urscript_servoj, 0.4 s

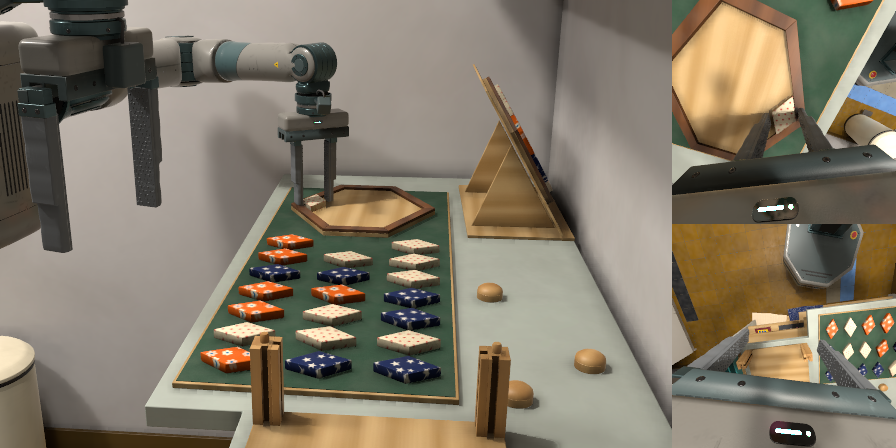R joints 120 46 -92 118 -62 98 -107, 475 -216 263, 0 0 -100, 0 100 0, 128. L joints 108 103 -106 121 -92 94 -27, 342 591 38, 0 0 -100, -71 -70 0, 52. Torso joints 590. Base. Camera 940 -812 500, -35 88 -32, 93 37 0
servoj([2.0898, 0.8080, -1.6007, 2.0557, -1.0888, 1.7047, -1.8660]) # right
rq_move(0) # right
servoj([1.8916, 1.7963, -1.8456, 2.1056, -1.6125, 1.6422, -0.4732]) # left
rq_move(152) # left
set_torso([0.590])
set_base([0.000, 0.000, 0.0000])

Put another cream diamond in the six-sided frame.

servoj([1.8997, 1.7806, -1.8089, 2.1063, -1.5853, 1.6812, -0.5010]) # left
set_base([0.000, 0.000, 0.0001])
